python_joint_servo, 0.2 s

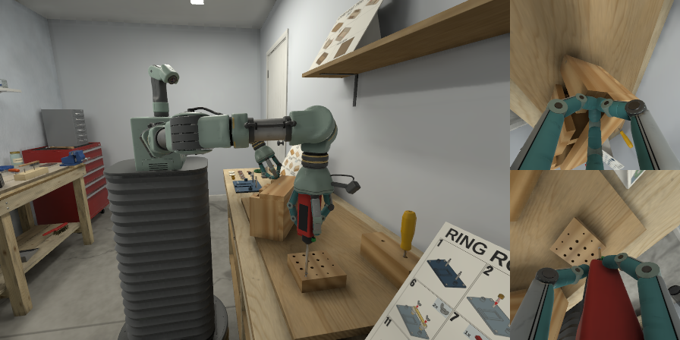R joints 115 71 -115 65 -118 113 -57, 455 -614 194, 0 2 -100, -98 -22 0, 32, tips 0 -16 143, 28 4 142, -21 16 145. L joints 92 10 -89 106 -143 90 96, 506 -107 183, 42 -32 -85, 87 43 26, 0, tips 0 7 141, 6 0 139, -3 -2 141. Torso joints 405. Base. Camera 221 -1138 462, 18 96 -22, 98 -18 -1
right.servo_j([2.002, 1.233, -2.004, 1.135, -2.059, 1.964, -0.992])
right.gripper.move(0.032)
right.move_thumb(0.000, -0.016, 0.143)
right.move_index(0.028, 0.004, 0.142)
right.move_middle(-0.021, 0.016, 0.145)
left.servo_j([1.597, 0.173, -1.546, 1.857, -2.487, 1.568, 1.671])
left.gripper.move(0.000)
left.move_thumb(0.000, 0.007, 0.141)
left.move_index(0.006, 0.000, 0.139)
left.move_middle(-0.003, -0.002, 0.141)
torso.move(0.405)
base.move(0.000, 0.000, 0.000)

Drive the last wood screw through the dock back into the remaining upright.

right.servo_j([2.032, 1.228, -2.013, 1.130, -2.076, 1.997, -1.011])
right.gripper.move(0.017)
right.move_thumb(0.000, 0.017, 0.117)
right.move_index(-0.014, -0.010, 0.113)
right.move_middle(0.023, -0.012, 0.101)
left.servo_j([1.598, 0.173, -1.547, 1.858, -2.487, 1.568, 1.671])
left.gripper.move(0.010)
left.move_thumb(0.000, -0.006, 0.132)
left.move_index(-0.010, 0.007, 0.127)
left.move_middle(0.013, 0.008, 0.126)
